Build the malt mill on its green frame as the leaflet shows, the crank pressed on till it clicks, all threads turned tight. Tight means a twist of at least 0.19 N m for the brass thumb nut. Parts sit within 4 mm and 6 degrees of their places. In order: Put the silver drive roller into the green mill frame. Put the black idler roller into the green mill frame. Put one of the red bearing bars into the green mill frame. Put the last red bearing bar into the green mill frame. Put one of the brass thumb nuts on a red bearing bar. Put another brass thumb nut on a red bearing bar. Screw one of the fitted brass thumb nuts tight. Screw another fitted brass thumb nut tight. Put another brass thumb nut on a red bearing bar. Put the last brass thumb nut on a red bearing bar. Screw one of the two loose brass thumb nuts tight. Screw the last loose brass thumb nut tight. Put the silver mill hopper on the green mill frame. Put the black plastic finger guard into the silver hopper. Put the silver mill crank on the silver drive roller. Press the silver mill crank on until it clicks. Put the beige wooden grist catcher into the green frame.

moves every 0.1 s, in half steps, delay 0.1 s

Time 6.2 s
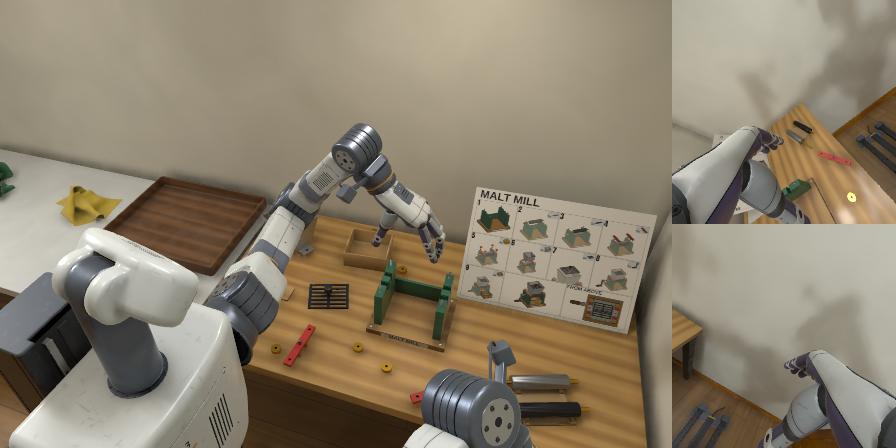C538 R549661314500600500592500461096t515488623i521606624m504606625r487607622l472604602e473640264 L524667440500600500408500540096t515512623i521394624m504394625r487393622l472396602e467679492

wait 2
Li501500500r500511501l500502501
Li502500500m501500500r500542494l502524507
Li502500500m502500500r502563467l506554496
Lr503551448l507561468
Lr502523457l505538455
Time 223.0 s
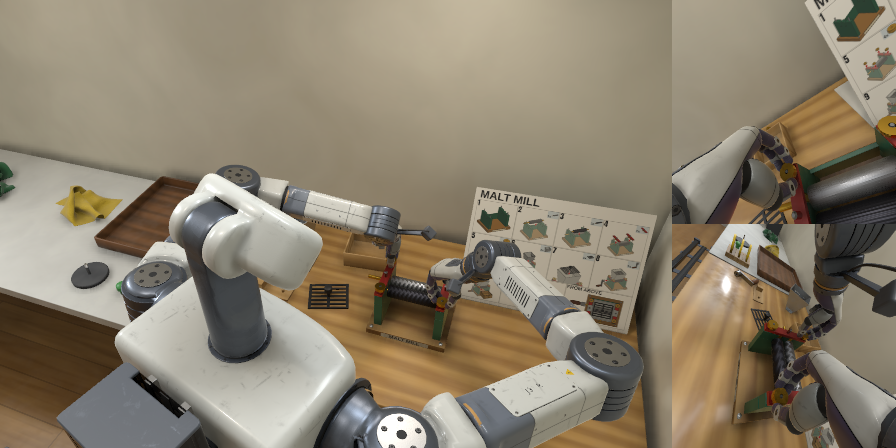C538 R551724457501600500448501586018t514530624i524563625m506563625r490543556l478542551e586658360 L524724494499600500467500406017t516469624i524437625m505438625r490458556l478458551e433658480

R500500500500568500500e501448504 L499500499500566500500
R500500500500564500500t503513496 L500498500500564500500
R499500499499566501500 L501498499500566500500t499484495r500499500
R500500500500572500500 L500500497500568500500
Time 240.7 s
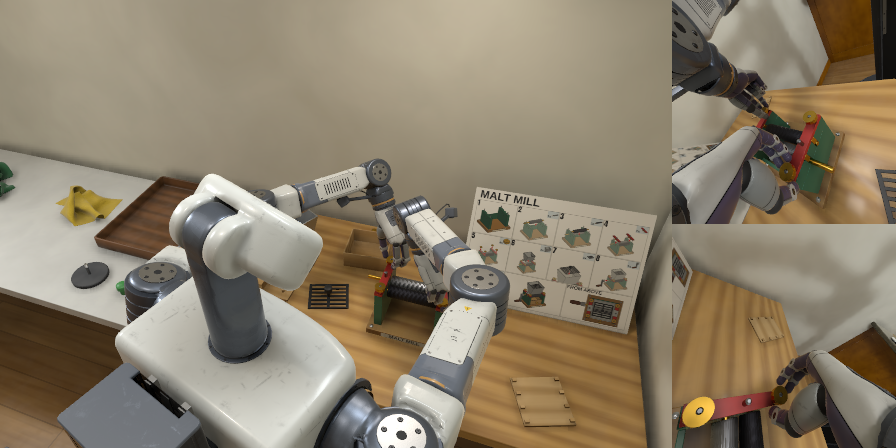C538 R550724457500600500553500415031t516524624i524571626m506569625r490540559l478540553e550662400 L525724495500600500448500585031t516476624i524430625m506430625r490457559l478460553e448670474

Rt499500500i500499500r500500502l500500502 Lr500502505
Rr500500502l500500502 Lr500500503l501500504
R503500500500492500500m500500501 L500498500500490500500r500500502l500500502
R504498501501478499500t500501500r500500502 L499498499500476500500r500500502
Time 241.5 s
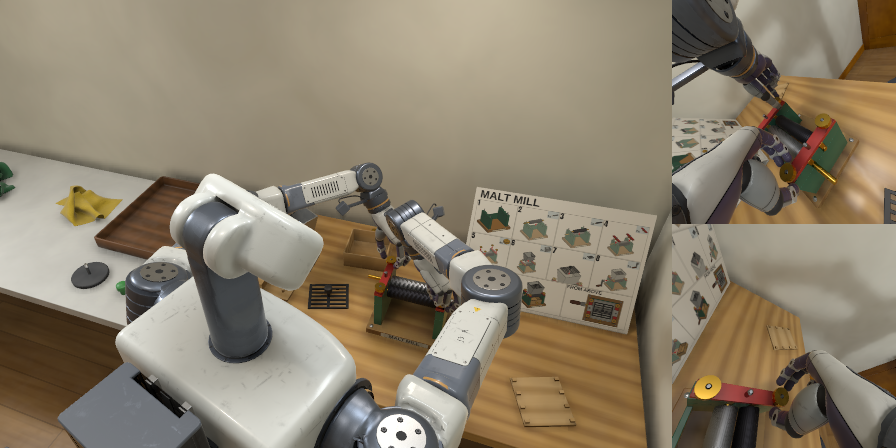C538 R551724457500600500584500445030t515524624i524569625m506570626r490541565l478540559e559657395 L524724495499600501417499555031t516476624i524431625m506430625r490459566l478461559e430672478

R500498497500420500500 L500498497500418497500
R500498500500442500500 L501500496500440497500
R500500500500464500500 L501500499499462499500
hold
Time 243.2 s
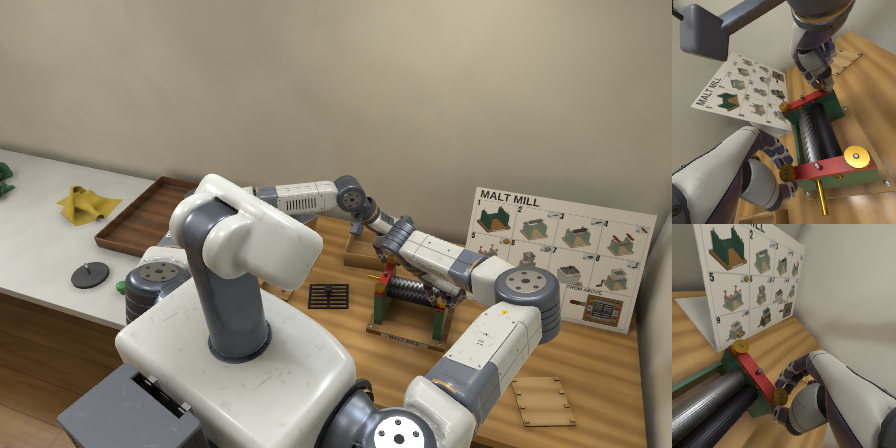C538 R551724457500600500600500491017t516531624i524563625m506562625r490541563l479539557e565653390 L525724494500600500400500509019t516470624i523437626m506436625r490459565l479461559e422670479

R501500501500530500500i497483494m499484493r500500497l501501497 L499500501500530500500l501499497
R501500501500530500500t503524491i497487496m500487495 L499500501500530500500t501479493r500500497
R501500499500530500500t504521492i498489496m501489495r500500497l500500498 L500500503500530500500t500476491i498514495m500513495r500500497l500500498
R500500497500532500500t506524491i498489496m501488494l500500498 L500500500500530500500t498478491i498513495m500512495r500500497l500500498
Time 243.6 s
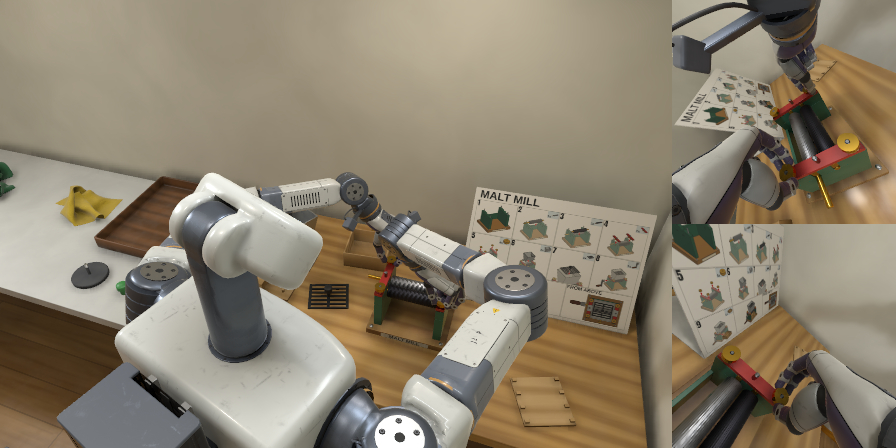C538 R551724457500600501595500470016t512531624i524562625m505562625r490540560l479540554e562656393 L524724494500600500404500530016t519469624i524438625m505437625r490459562l479460556e425672479

R500500500500532500500t507527489i497487495m500486493r500501497l500500498 L500500500500532500500t497475490i498515495m500513495r500500497l500500498
R500500500500532500500t508530488i497486495m499484493l500501498 L500500500500532500500t497472488i497516494m500514494l500499498e527496499
R499500499500530500500t510531486m499483492r500501498e483504514 L500500500500532500500t496471487i497517493m500515493r500499497l500499498
R499500499500526500500t511531487i497486495r499501498l500501499 L499500499501528501500m500514494l500499498
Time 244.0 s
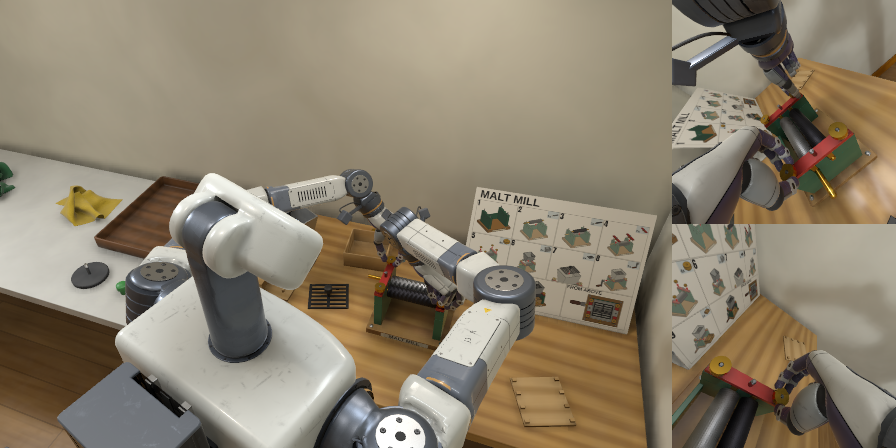C538 R551724458500600501587500450016t510531623i524561625m506563625r490541557l479540552e558658396 L525724494500600500413501550015t520469624i524438626m505439625r490459558l479459553e431672478

R499500499500520500500l500501499 L499500499501520501500i497518493l500499498
R500500497499514501500 L499500499500514500500t495471487m500513494r499499498
R499500499500512500500t513531487r500501499 L499500499500510500500
R499500499500496500500 L499500499500496500500
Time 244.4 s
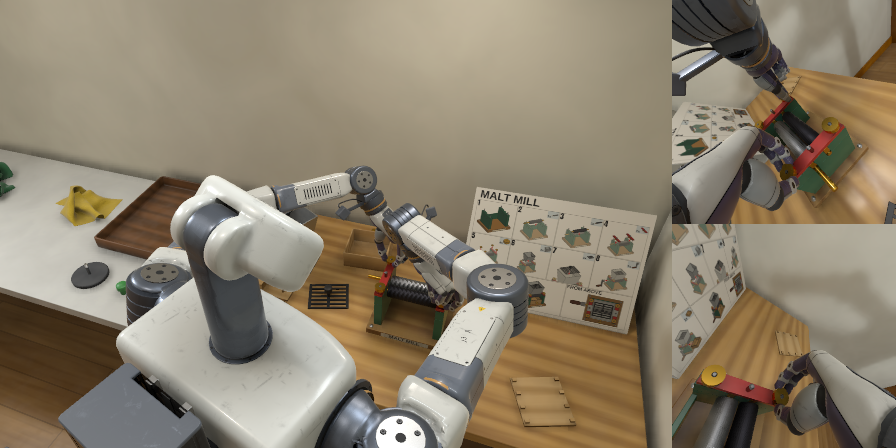C538 R551724458500600500580500441016t510531623i524561625m507563625r490542556l478541551e556658397 L525724494500600500419500559015t519468623i524438625m505439625r490458556l478458551e434672478

Lt494471487r500499500
Rt513532486i497485494
R500500500 L500500500
Lt494471487
Rt508518494i498491497m499490496 L500500500500506500500
Rt501502500i500499500m500499500 L500500500501516501500
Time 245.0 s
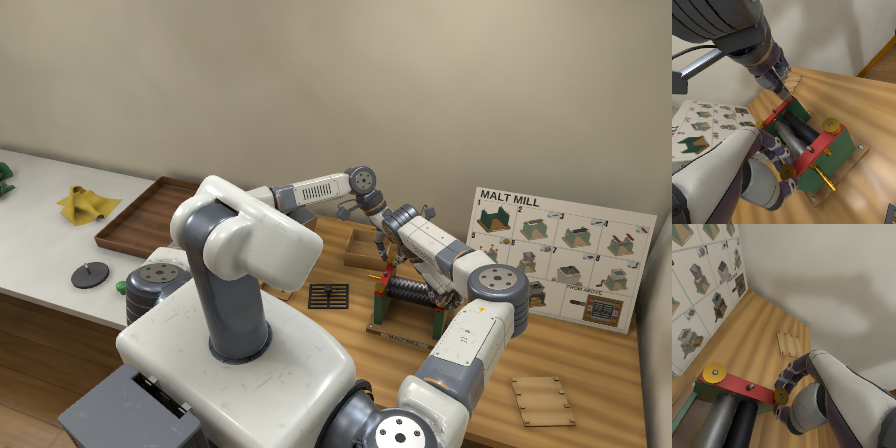C538 R551724457500600500583500444016t512531624i524561625m507563625r490543556l478541551e557658396 L525724494500600500417500556015t518469623i524438625m505439625r490457556l478458551e433672478

Rt500498500i500502500m500502500 L500500500501526501500t493471487
Rt500496500i500504500m500504500 L500500500500530500500
Rt502494500i499507500m500506500r500499502l500499501 L499500499500528500500
Rt503494500i499507500m500505500r500499504l500499503 L500500500500496500500
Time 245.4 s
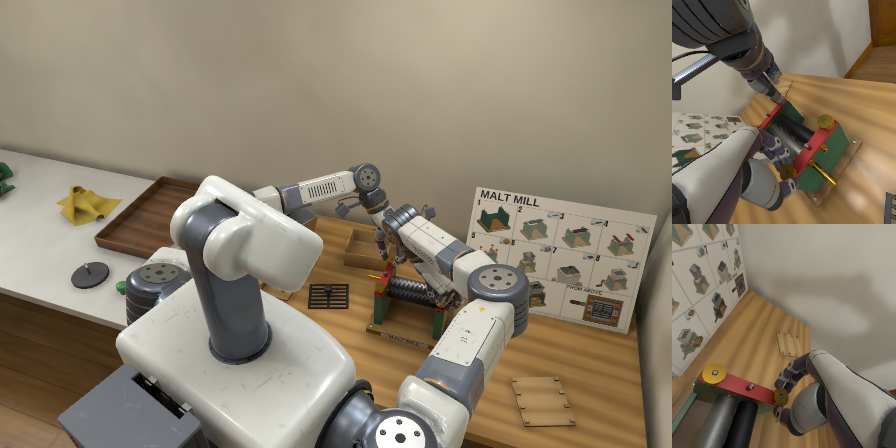C538 R551724457500600500583500444023t511528624i524565625m506566625r490543556l478541551e557658396 L525724495500600500428500569015t518469623i524438625m505439625r490457556l478458551e439672477

Rt503497500i499504500m500502500r500498507 Lt492471487
Ri500501500r500499506l501499505
Ri500499500r500500504
Rt501501501r500500502l500500503
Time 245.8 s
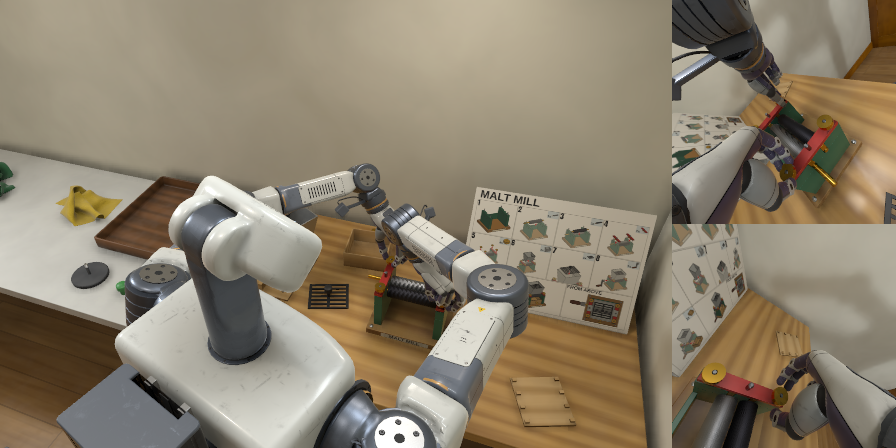C538 R551724457500600500583500444031t514523624i524570625m506569625r490540563l478540556e557658396 L525724494500600500425500566016t515469623i524438625m505438625r490457556l478458551e437672477

R500498500t501498501i500502501m500503500r500500502l500500502 Lt496477491i497514495m500511495
R500484500i500503500 Lt498491497i499506498m500504498
R503464500i500502500m500502500r500500502l500500501e506472497 Lt500501500i500499500m500499500
R513448490l500500501e517444492 Lt500503500i500497500m500497500
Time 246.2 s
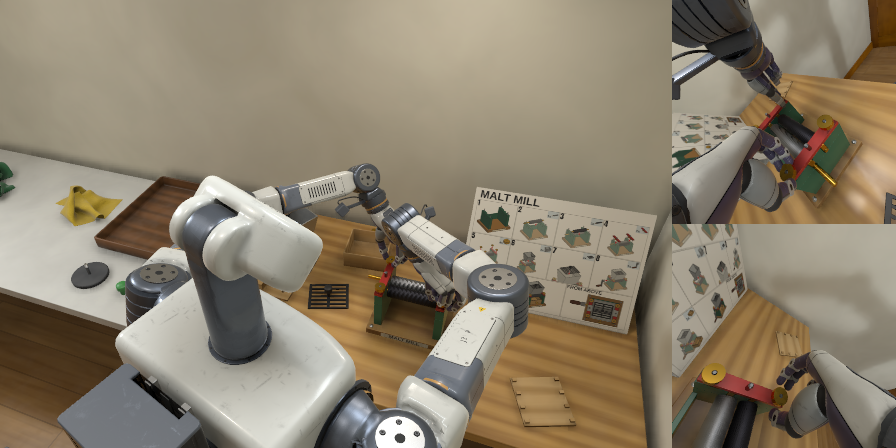C538 R551722457500600500583500444035t515522625i524571625m506572626r490541565l478540558e557656396 L525724494500600500425500566017t515470624i524437626m505438625r490457556l478458551e437672477

R526440478e524428482 Lt500504500i500495500m500495500
R545438465e539430465 Lt500508500i500491500m501490500r500502504l500500502
R555442456l501499501e542430457 L500498500m501492500r500501504l500501503
R555448459e539438454 L500480500t500504501i500496500r500503504l501503504
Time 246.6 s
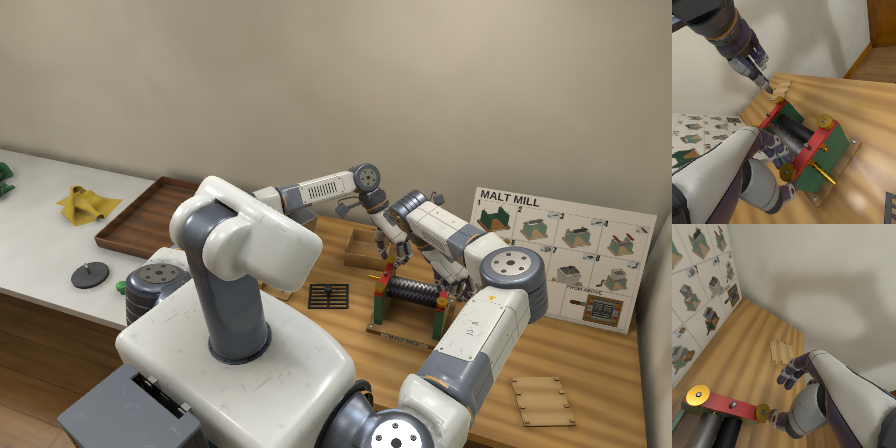C538 R557710452500600501583500444035t515522625i524572625m506572626r490541566l478540559e565641390 L525724495500600500425500566031t515476624i524430626m505430625r490458558l478458552e437672477

R543458467 L499464501m501499501r500501505l501502505
R530470477 L489456508500488500500i499501500r500501505l500500503
R520480483e512478480 L477460519500472500500m500501500r500499503l500500503
R510490490e504482490 L465468533500456500500i500501500r500500502
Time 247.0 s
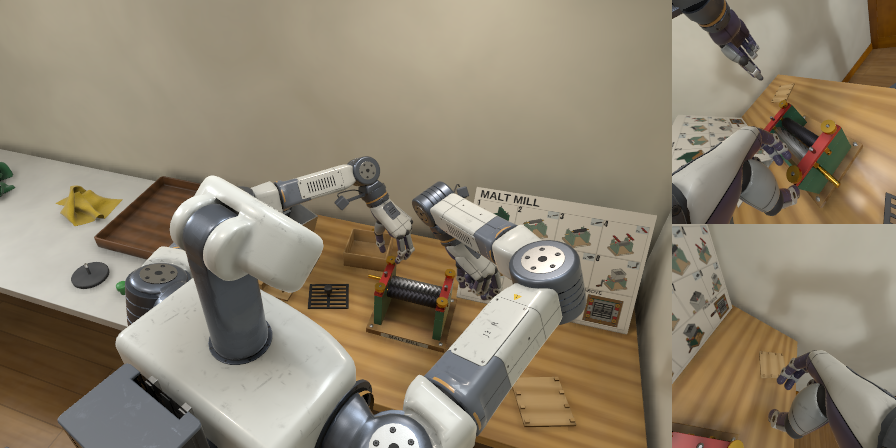C538 R566702446500600500583500444035t515522625i524572625m506572626r490541566l479539560e569635384 L523717495500600500422500562036t515479625i524428626m506428626r490460564l478460557e432669479

L458476540500446500500
L452482543500442500500r500500501l500500501
L451486541500442500500e424484504
L454484542499442499500e429478501
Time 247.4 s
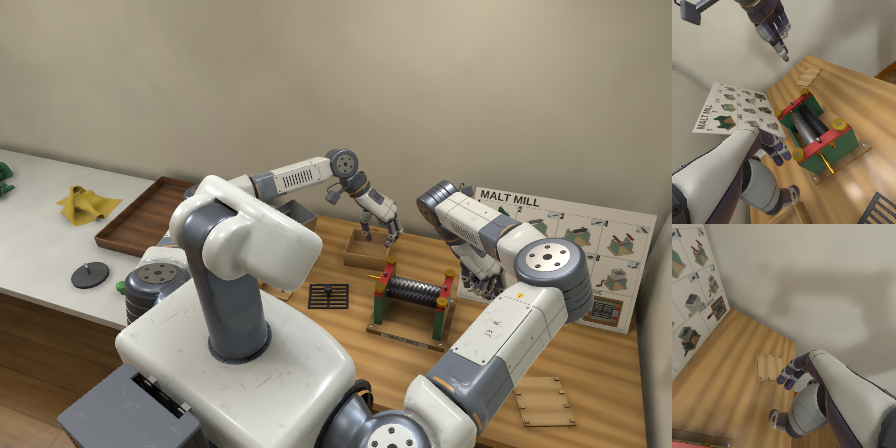C538 R566701445500600500583500444035t515522625i524572625m506572626r490541566l479539560e570634383 L514712504500600501404499529035t515479625i524428626m506428625r490460566l478461559e417666480

L454482542499442499500l501500501
L454482542500442500500
L452484543500440500500
L452482543500440500500
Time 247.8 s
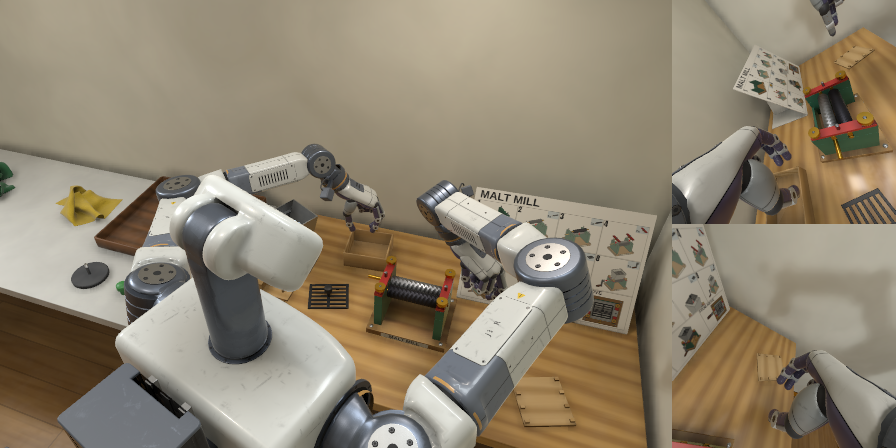C538 R566701445500600500583500444035t515522625i524572625m506572626r490541566l479539560e570634383 L505709512500600500401500487035t515479625i524428626m506428625r490460566l479461560e404662479

L454484542500440500500
L454486542500440500500
L454490542500442500500
L452498543499442501500
